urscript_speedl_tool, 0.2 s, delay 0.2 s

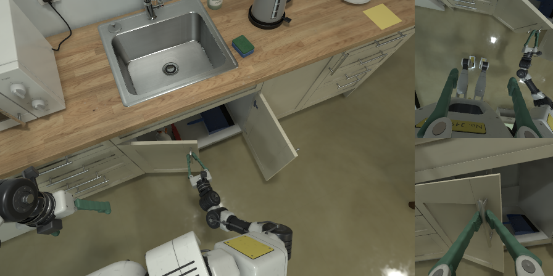R -84 1103 345, -38 19 91, 92 1 38, 9. L -339 643 28, 3 100 -7, 92 0 40, 124. Camera 1571, 0 93 37, 100 0 0

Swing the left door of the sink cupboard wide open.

speedl(in_tool([-0.031, -0.138, -0.176, -0.08, 0.03, 0.02]), a=5) # right
rq_move(255) # right
speedl(in_tool([0.000, 0.000, 0.000, 0.00, 0.00, 0.00]), a=5) # left
rq_move(0) # left
